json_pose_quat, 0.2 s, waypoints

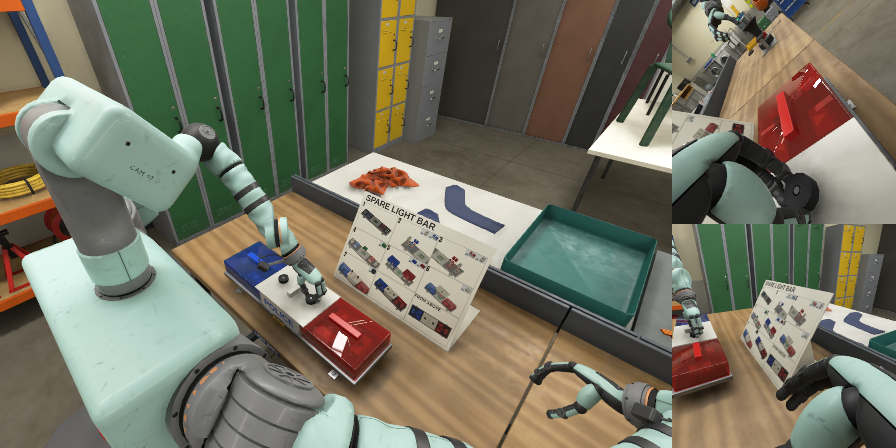R 440 -453 215, -46 54 -71, 76 64 0, 49, tips 12 8 105, 18 70 106, 3 70 105. L 386 88 107, 1 -1 -100, -30 95 -1, 14, tips 13 -25 104, 18 -56 107, 4 -46 104. Base. Camera -39 -415 806, 59 57 -57, 69 -72 -1
{"right": {"position": [0.440, -0.453, 0.215], "rotation": [0.347, -0.390, -0.838, -0.160], "gripper": 0.049, "thumb": [0.012, 0.008, 0.105], "index": [0.018, 0.070, 0.106], "middle": [0.003, 0.070, 0.105]}, "left": {"position": [0.386, 0.088, 0.107], "rotation": [0.005, -0.151, 0.989, -0.005], "gripper": 0.014, "thumb": [0.013, -0.025, 0.104], "index": [0.018, -0.056, 0.107], "middle": [0.004, -0.046, 0.104]}, "base": [0.000, 0.000, 0.000]}

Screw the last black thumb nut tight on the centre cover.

{"right": {"position": [0.440, -0.453, 0.214], "rotation": [0.345, -0.390, -0.839, -0.159]}, "left": {"position": [0.386, 0.089, 0.107], "rotation": [0.001, -0.155, 0.988, -0.003], "gripper": 0.013, "thumb": [0.012, -0.024, 0.104], "index": [0.018, -0.057, 0.107], "middle": [0.004, -0.047, 0.104]}}
